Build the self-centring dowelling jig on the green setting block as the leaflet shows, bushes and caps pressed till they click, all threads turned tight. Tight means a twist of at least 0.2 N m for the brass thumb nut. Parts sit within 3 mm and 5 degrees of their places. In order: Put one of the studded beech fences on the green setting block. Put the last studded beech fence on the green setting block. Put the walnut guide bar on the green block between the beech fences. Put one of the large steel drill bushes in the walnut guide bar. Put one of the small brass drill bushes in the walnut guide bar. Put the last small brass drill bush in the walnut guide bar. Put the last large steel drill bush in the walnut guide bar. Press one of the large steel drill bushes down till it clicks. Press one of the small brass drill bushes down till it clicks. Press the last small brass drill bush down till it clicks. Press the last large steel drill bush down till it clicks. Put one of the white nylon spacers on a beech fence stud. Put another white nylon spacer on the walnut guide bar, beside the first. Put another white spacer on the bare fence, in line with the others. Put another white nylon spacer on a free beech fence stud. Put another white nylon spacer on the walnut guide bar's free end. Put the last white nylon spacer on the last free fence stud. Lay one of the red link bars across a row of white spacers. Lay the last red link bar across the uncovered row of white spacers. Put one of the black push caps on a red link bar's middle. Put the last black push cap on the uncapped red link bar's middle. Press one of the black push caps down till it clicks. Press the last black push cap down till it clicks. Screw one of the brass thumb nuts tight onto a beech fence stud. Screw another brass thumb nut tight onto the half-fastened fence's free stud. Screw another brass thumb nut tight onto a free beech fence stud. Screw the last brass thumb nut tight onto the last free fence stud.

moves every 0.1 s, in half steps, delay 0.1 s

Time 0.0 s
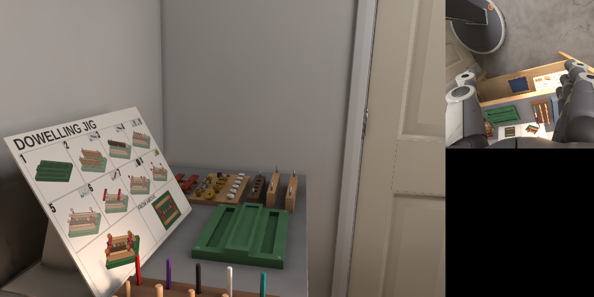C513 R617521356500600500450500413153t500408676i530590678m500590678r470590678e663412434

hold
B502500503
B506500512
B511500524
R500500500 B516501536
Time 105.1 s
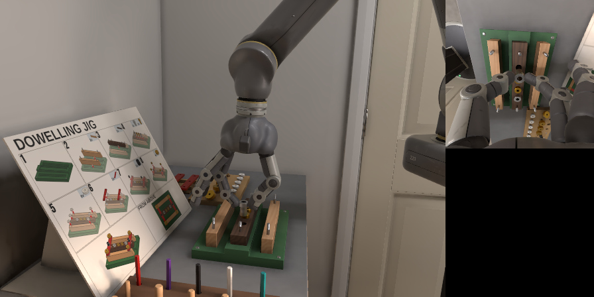C513 R509572437495600501402495520016t500479675i530595676m500518677r470596676e584436429

R500522500499500502500
R500522500
R500522500
R500520500
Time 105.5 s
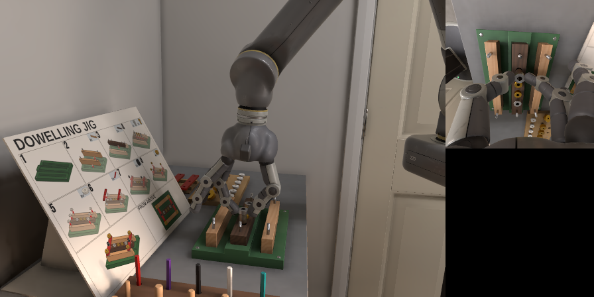C513 R509577437494600501402494520016t500479675i530595676m500518677r470596676e582437429

R500518500
R500514500
R502508501
hold
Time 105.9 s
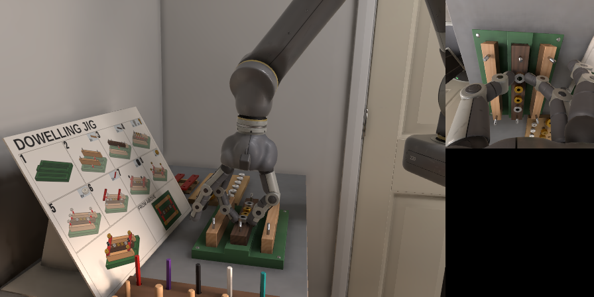C513 R509581437494600501402494520016t500479675i530595676m500518677r470596676e580439428

hold
hold
Rt500507498m500490497r500499500
Rt500502499m500497499
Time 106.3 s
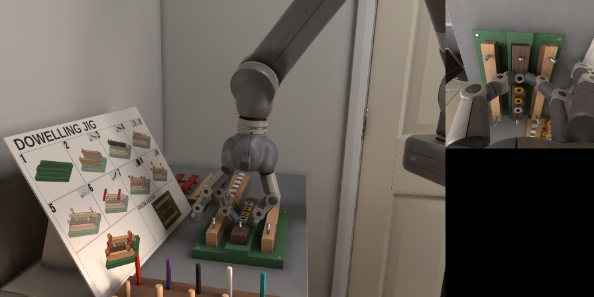C513 R509581437494600501402494520016t500479675i530595676m500518677r470596676e580439429

Rt500499500m500501500r500501500
Rt500498500m500502500r500501500
Rt500496500m500503500
hold
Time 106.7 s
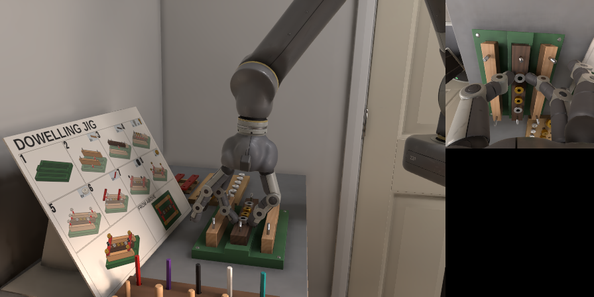C513 R509581437494600501402494520020t500478675i530595676m500520678r470596676e580439429

hold
Rt500498500i500513493m500501500r500513493
R500498500i500520489m500502500r500520488
R500492500r500520487
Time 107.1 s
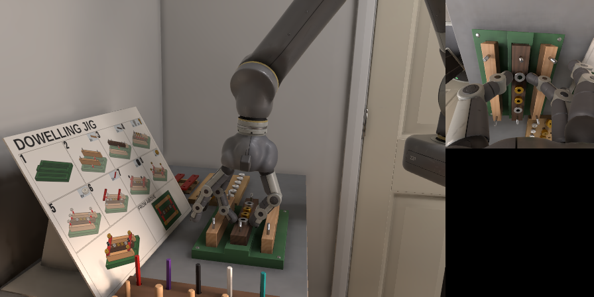C513 R509581437494600501402494520025t500475675i530597675m500523678r470598675e580439429

R500486500i500514491r500514490
R500484500t500499500i500512491r500511491
R500484500
Ri500506495r500505496
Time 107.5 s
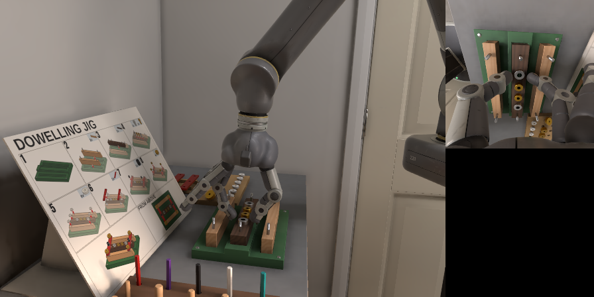C513 R509578437494600501402494520027t500474675i530619662m500524678r470619661e581438429

hold
R500500500r500501499
hold
Rt500503500m500497500
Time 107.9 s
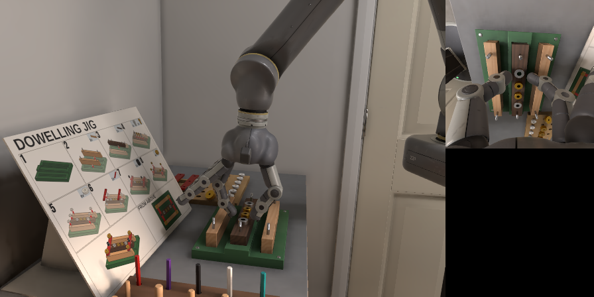C513 R509577437494600501402494520028t500473676i530624657m500524678r470625657e582437429

Rt500504500m500496500
Rt500504500
Rt500504500m500496500
Rt500504500m500496500
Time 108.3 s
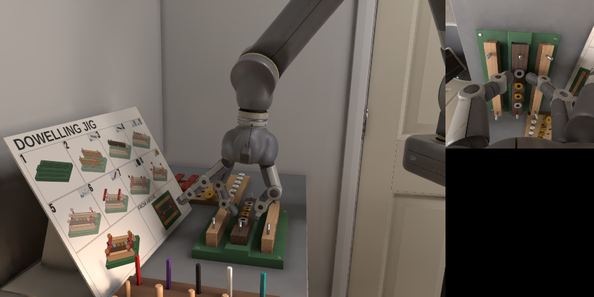C513 R509577437494600501402494520022t500476675i530624657m500521678r470621661e582437429

Rt500504500m500496500
Rt500504500m500496500
Rt500504500m500496500
Rt500504500m500496500
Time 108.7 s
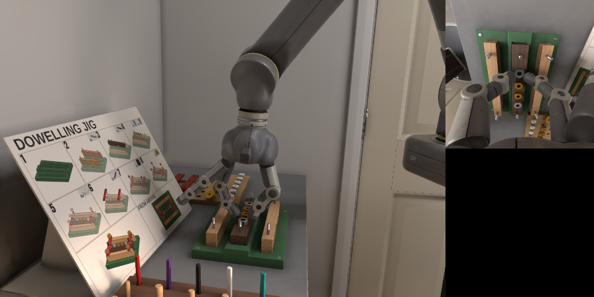C513 R509577437494600501402494520013t500481675i530624657m500517678r470621661e582437429

Rt500504500m500496500
Rt500504500m500496500
Rt500504500m500496500
Rt500504500m500496500
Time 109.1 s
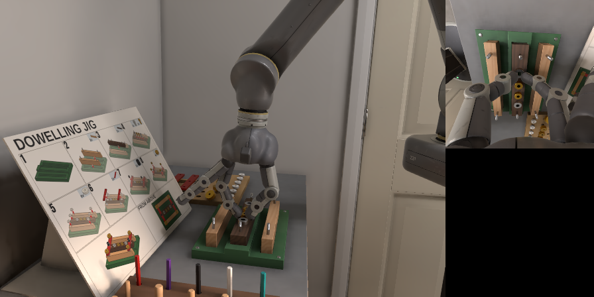C513 R509577437494600501402494520004t500485675i530624657m500512678r470621661e582437429

Rt500504500m500496500
Rt500504500
R497502501498500493500t500508497i500499501m500487494r500503498e488510492
R495506502498500489500t500514494i500493506m500478489r500497503e477516492
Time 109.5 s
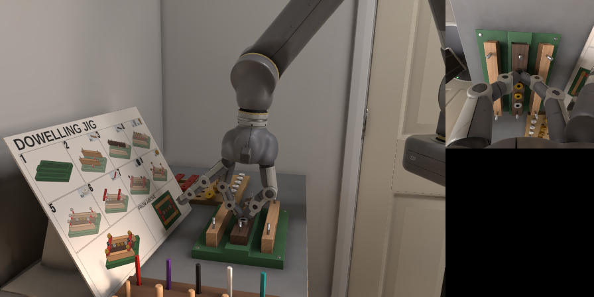C513 R509577437494600501402494520000t500488676i530624657m500509678r470621661e582437429

R496514501499500491500t500508496i500491508m500487494r500489508
R497520501t500501499i500491507m500496499r500492506
R502526501t500515492i500493506m500477488r500492506
R502532501t500529484m500460473r500494504
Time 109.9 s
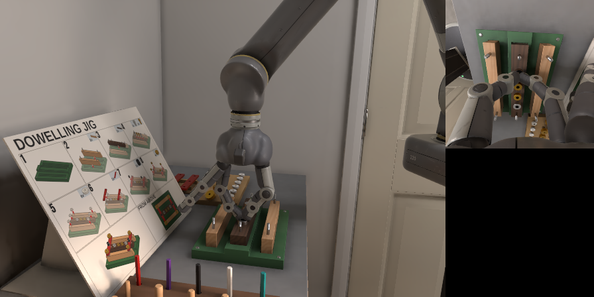C513 R508579437499600500402499520000t500488675i530614666m500506676r470613666e578440428

R503532499t500537476i500499501m500450461r500493504
R503536499i500498501r500495503
Ri500497502m500451462r500494503
R500530500r500493504
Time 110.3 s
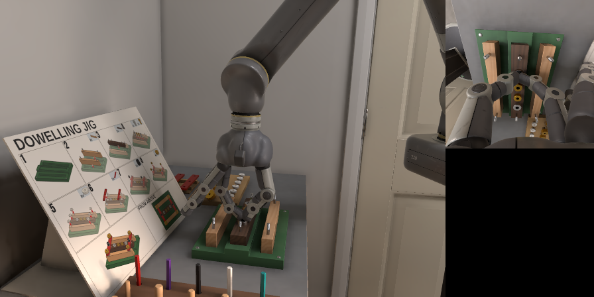C513 R509579437499600500402499520000t500489674i530611668m500505675r470606671e577440428

R500514500i500501499
R502496505i500502499r500494503
R508492531
R510494555r500497501
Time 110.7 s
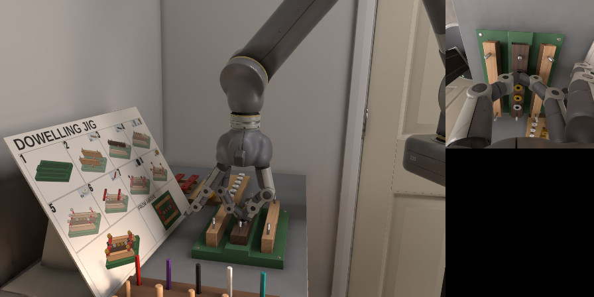C513 R509579437500600500402500520000t500490674i530605672m500505676r470599675e578440428

R509508541t500535478r500497501
R502520513
R500522500
R502526501
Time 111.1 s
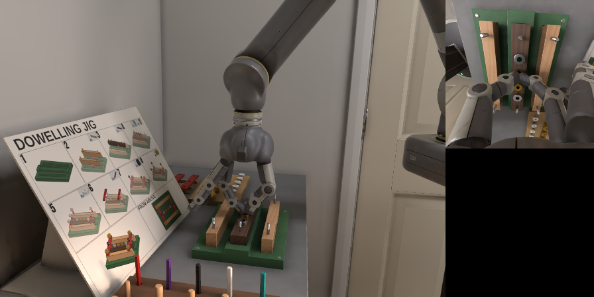C513 R510579445499600500402500520000t500490674i530606671m500505675r470595676e578439432

R502530501
R503534499m500452463
hold
R503530499
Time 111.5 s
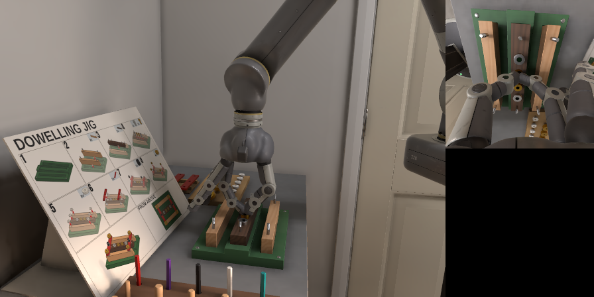C513 R510579445499600500402499520000t500490674i530607671m500505675r470595676e577439432

R503512499
R502496505
R508492531
R513496553m500451462
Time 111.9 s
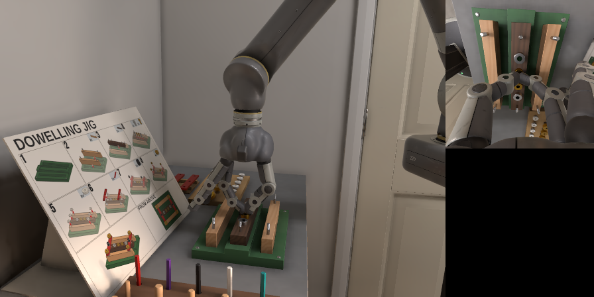C513 R511578448500600500402500520000t500490674i530607671m500505676r470595676e579438433

R509508539
R502518513
R500522500
R501528498
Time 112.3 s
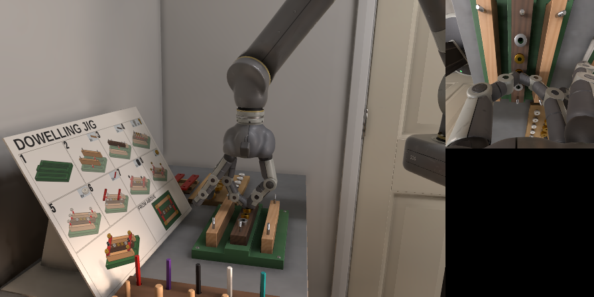C513 R512579453499600500402499520000t500490674i530607671m500505675r470595676e578438436

R501532498
R501534498
hold
R501530498
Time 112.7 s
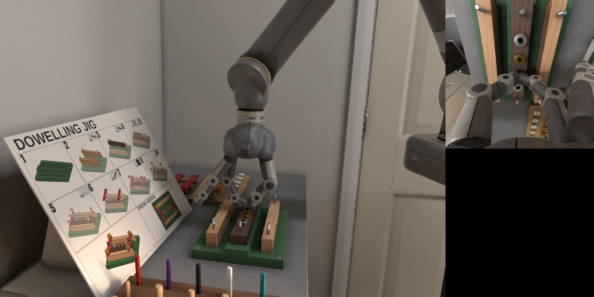C513 R512579453499600500402499520000t500490674i530607671m500505675r470595676e577438436

R501512498
R501496504
R506492530
R511496553
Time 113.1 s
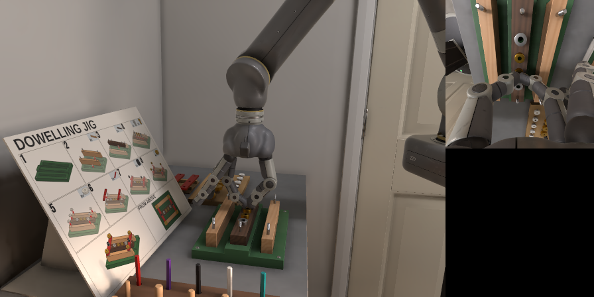C513 R512578454500600500402500520000t500490674i530607671m500505676r470595676e578438436

R509508539m500451461
R502518511m500452462
R501522498m500452463
R500528500m500452462
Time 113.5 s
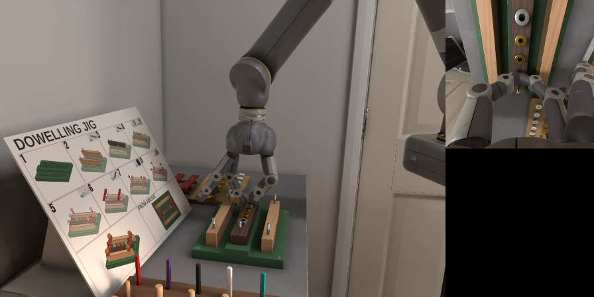C513 R514579461499600500402500520000t500490674i530607671m500505675r470595676e577437440

R500530500
R500534500
hold
R500530500
R500512500
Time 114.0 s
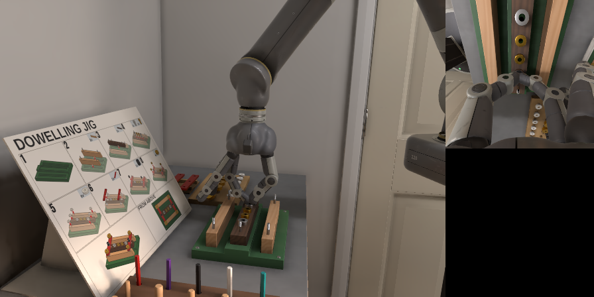C513 R514579461499600500402499520000t500490674i530607671m500505675r470595676e577438440

R500494500
R500486500
R501482498m500451462
hold
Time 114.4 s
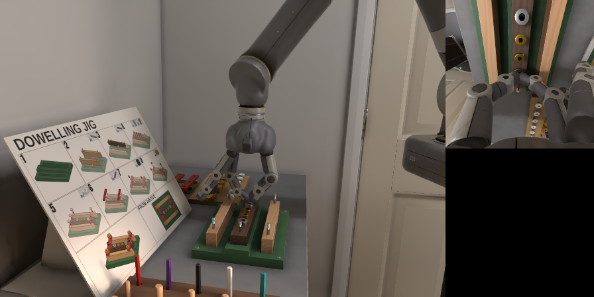C513 R514578461500600500402500520000t500490674i530607671m500505676r470595676e578437440

hold
hold
Rm500451461
Rt500530482m500457469
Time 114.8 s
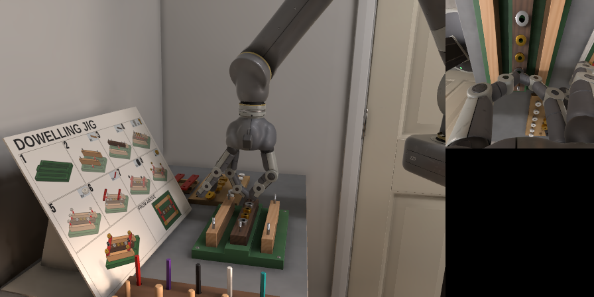C513 R514576461500600500402500520000t500490674i530607671m500505676r470595676e579436440

Rt500517492i500504497m500470483r500505498
Rt500487507i500510493m500506504r500514492
Rt500446510i500509494m500545510r500523486
Rt500424503i500515488m500576505r500523485
Rt500436498i500510492m500567501r500517487
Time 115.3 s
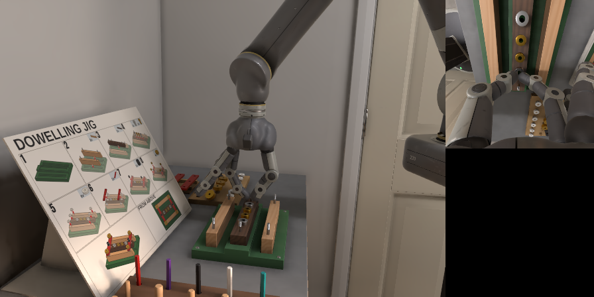C513 R514576461500600500402500520015t500477681i530613667m500514681r470607670e579436440

Rt500457491i500508493m500540495
Rt500478492i500505496m500523493
Rr500505496
R499498502t500499497m500504496r500505496
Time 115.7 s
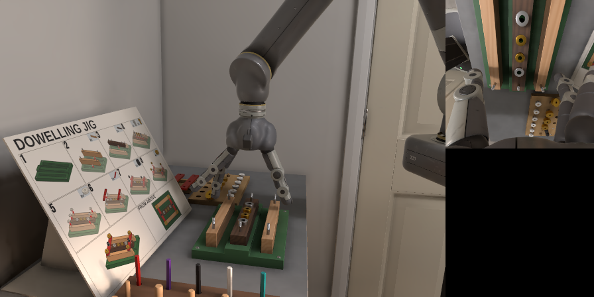C513 R514576461500600500402500520148t500412679i530622659m500583682r470620661e579436440

R497490508500496500500t500510499m500491499
R495480520500492500500m500490499
R492478548500482500500t500509498m500490499
R486482576501472503500t500508499m500490499e495500532
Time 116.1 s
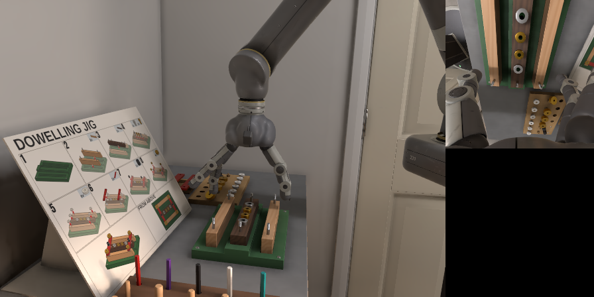C513 R513574463500600500401500517141t500417677i530625657m500580679r470624657e580435441

R481490595501462504500t500508500m500489500e487504544
R483496602499454502500t500507500m500488500e481510555
R483500602499452502500t500507500m500488500
R482508598499452504500t500507499m500488500
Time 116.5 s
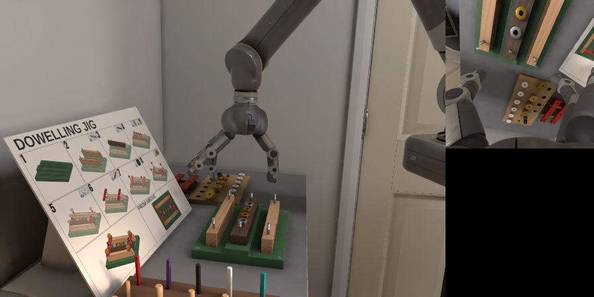C513 R510571482498600500401498489120t500425676i530625657m500568678r470625657e577436451

R484518586501456504500t500507499m500488500
R487532572501464504500t500508499m500488500
R491546550499472502500t500509500m500488497
R495552532499478502500t500509500m500488492
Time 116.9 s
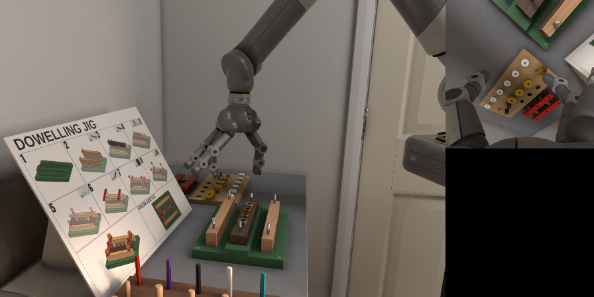C513 R506575501496600498410496457097t500433676i530625657m500553678r470625657e572441464

R497546516501484503500t500510500m500487486
R498534506501490503500t500510500m500487485
R500518500t500510500m500489490
Rt500511496m500490496
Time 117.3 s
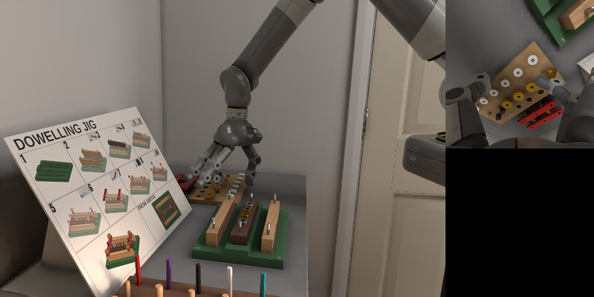C513 R505585506496600497417495445069t500444676i530625657m500536665r470625657e567447470

Rt500512490m500490499
Rt500512486m500494500
Rt500512486m500494500
Rt500510490
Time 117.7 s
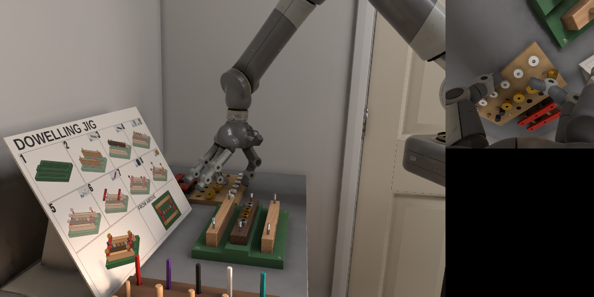C513 R505586506495600497417495445043t500458668i530625657m500524660r470625657e567447470

Rt500508495
Rt500506499
Rt500505501
Rt500508501
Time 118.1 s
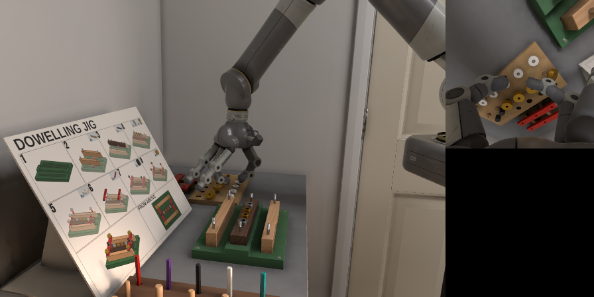C513 R505586506495600497417495445029t500469657i530625657m500521660r470625657e567447470

Rt500506500
Rt500505500
Rt500502498i500499501m500494497r500499501
Rt500502500i500500499m500499500r500500499
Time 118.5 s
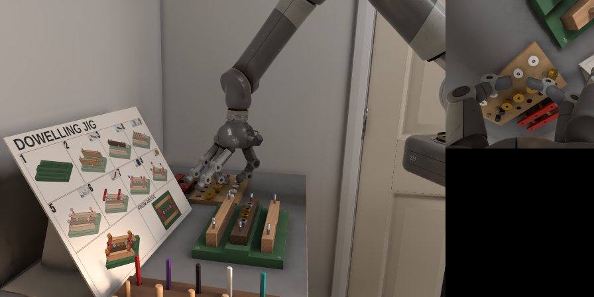C513 R505586506495600497417495445022t500476658i530625657m500521660r470625657e567447470

Rt500502499i500499501m500495498r500499501
Rt500500501i500501499m500503501r500501499
hold
R500506500m500503501
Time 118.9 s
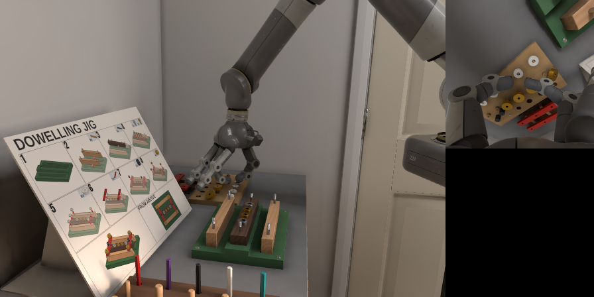C513 R505586506495600497417495445017t500477658i530625657m500517659r470622659e567447470

R500514500
R500520500
R501522498
R501520498i500503497
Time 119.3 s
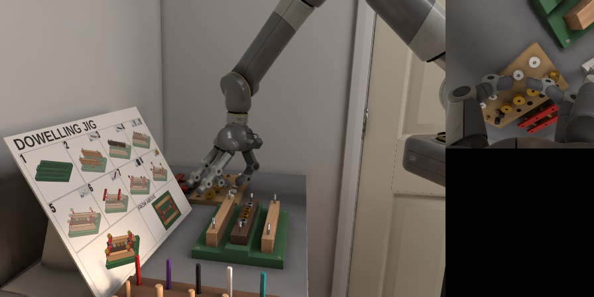C513 R505589506495600497417495445020t500477658i530623659m500520660r470623658e566448471

R500514500
R500506500
R502502501
hold
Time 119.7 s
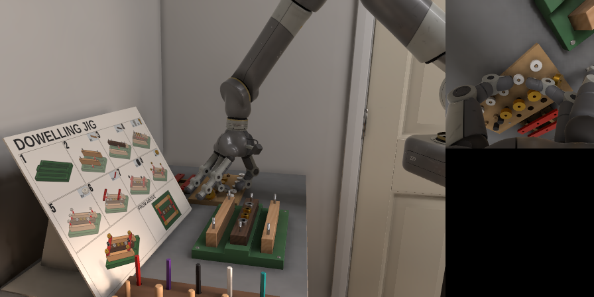C513 R505592506495600497417495445020t500477658i530623659m500520660r470623658e564450471

R500500500
Rt500505500i500502498m500496500r500501498
Rm500495500
Rt500505500m500495500
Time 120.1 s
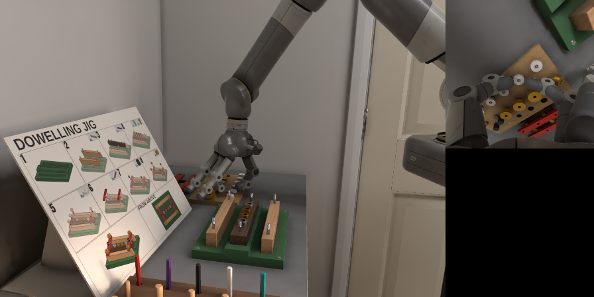C513 R505592506495600497417495445017t500479658i530622659m500519660r470622659e564450472

Rt500504500m500495500
Rt500500499m500499499r500504496
Ri500500499m500498498r500502498
R500500500i500499501r500501499
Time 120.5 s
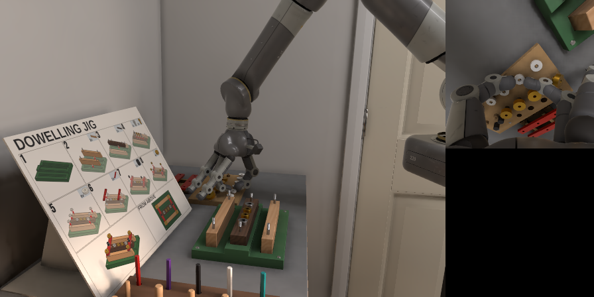C513 R505592506495600497417495445013t500481658i530621660m500517660r470619662e564449472

R500492500t500501499i500499501m500497499r500501499
R500482500t500502499i500500499r500501499
R501468498i500499500
R498454493
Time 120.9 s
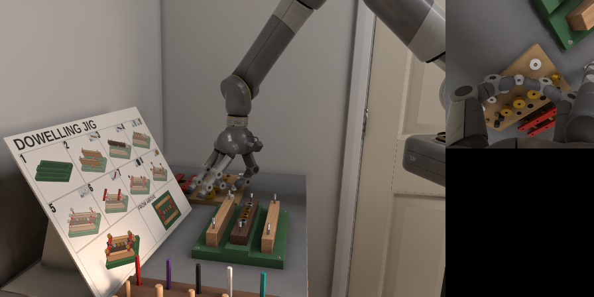C513 R505589506495600497417495445013t500480658i530618663m500516660r470616665e565449471

R498446482i500495503
R495444473
R494452458
R492466446498500499500
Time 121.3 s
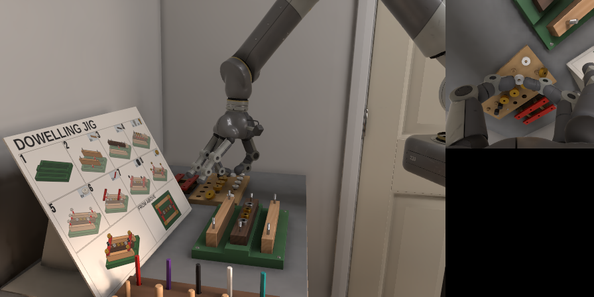C513 R505577501495600497417494445013t500480658i530614665m500516660r470615665e571443467

R490480433
R488490421
R485496410500500500500
R485498404e502494452
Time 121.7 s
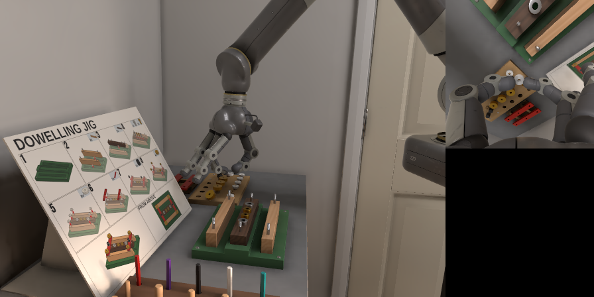C513 R502573485495600497417494445013t500480658i530613665m500516660r470615665e574439460

R486500402e502496452
R486500402497500501500e503500456
R484500401e502500458
R483500403e501502460
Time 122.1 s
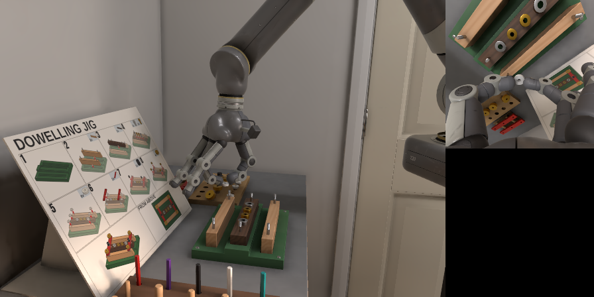C513 R499573463494600496416493445013t500480658i530613665m500516660r470615665e575439450

R483500403
R485500404499500502500
R487500411
R488500419
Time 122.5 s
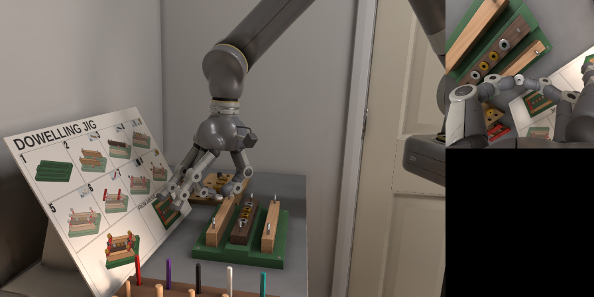C513 R495573442494600496417493445013t500480658i530613665m500516660r470615665e574440440

R491500442
R495500466
R498500487
hold
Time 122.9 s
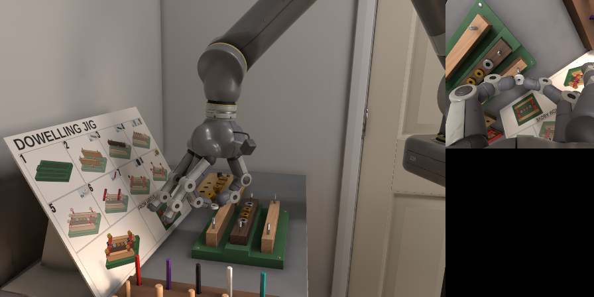C513 R494573430494600496417493445013t500480658i530613665m500516660r470615665e574441435

hold
hold
R500506500
R500514500
R502522501
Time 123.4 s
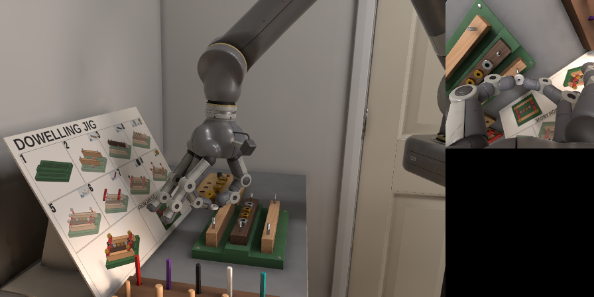C513 R494574430493600496417492445013t500480658i530613665m500516660r470615665e574441435

R502526501
R502526501
R500522500
R500520500
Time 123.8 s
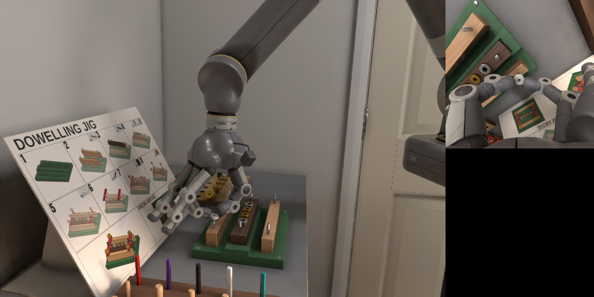C513 R494579430494600496417492445013t500480658i530613665m500516660r470615665e571443434

R500518500
R500516500
R500514500
hold
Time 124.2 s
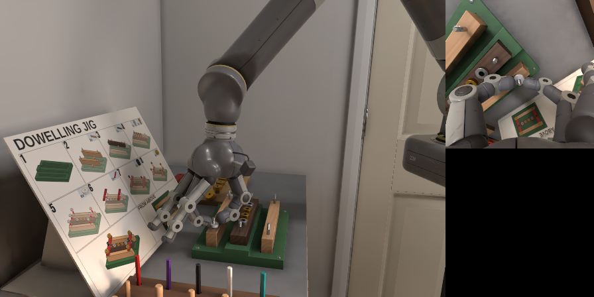C513 R494583430494600496417492445013t500480658i530613665m500516660r470615665e569445434

hold
R500500500
hold
Rt500501500r500502498
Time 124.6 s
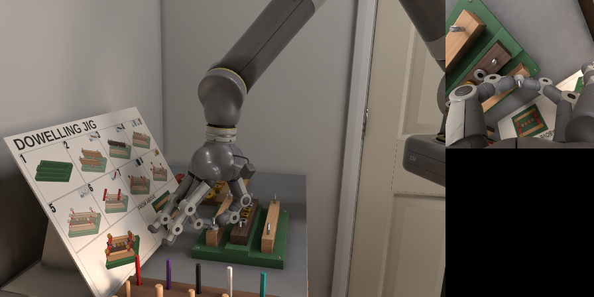C513 R494584430493600496417492445013t500480658i530613665m500516660r470615665e568446434

Rm500499500r500501499
Rt500499500m500501500r500501499
Rt500498500m500503500
Rt500496500m500504500r500503498
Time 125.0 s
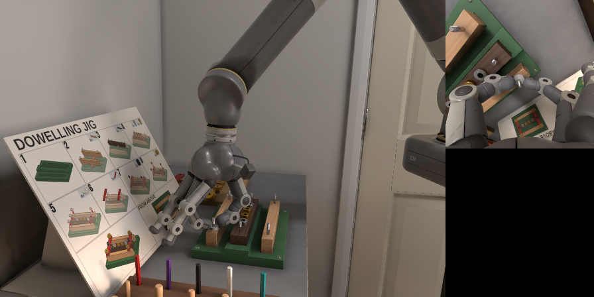C513 R494584430493600496417492445013t500480658i530613665m500516660r470612667e568446434

Rt500497500i500505497r500507494
Ri500507495r500506495
Ri500508494m500501500r500506496
R500498500i500507495r500506495
